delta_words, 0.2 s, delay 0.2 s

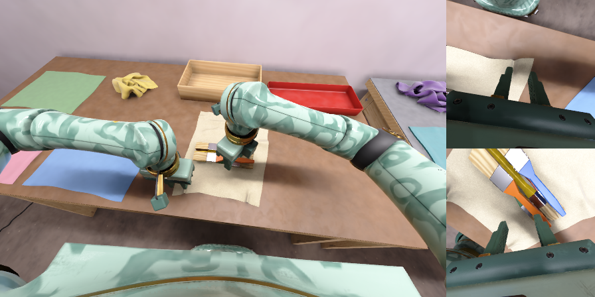R 32 410 226, -4 100 1, 63 2 78, 48. L -129 442 162, 0 100 1, -99 0 12, 29. Base. Camera 480, 0 84 54, 100 0 0

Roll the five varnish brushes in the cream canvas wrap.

R right 16 down 4 near 27 tipnear 1 cw 17 tipright 2 close 10 L right 0 B500500500
